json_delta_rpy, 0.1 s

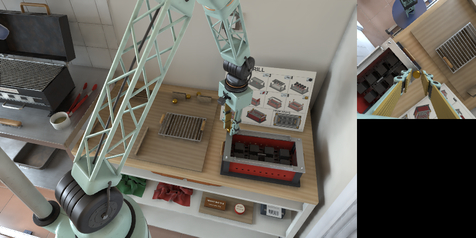R 636 -244 144, 0 0 -100, 60 80 0, 36. Base. Camera -176 -402 1054, 61 32 -72, 41 -91 -5

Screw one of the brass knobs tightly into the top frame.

{"arm": {"rotation": {"roll": 0.0, "pitch": 0.0, "yaw": -0.2}, "grip": 0.00}}
